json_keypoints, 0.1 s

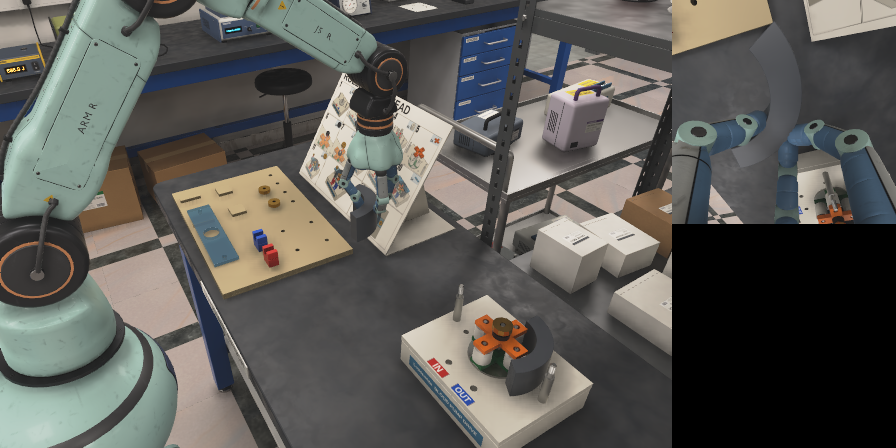R 486 -146 182, 0 0 -100, 45 -89 0, 14, tips 0 -24 146, 5 9 142, -7 9 142. Base. Camera -112 -650 691, 58 58 -58, 70 -72 -3
{"arm": {"points": [486.4, -145.3, 302.3, 478.5, -130.5, 182.2, 493.7, -160.9, 182.3], "thumb": [0.0, -23.9, 146.2], "index": [5.4, 8.6, 142.1], "middle": [-7.0, 8.5, 141.9]}, "base": [0.0, 0.0, 0.000]}

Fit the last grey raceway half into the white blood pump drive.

{"arm": {"points": [487.0, -176.8, 313.5, 477.0, -163.3, 193.4, 496.7, -191.1, 193.5], "thumb": [0.0, 11.2, 124.6], "index": [-0.5, -17.3, 129.4], "middle": [-2.0, -16.0, 130.7]}, "base": [-0.2, -0.1, 0.000]}
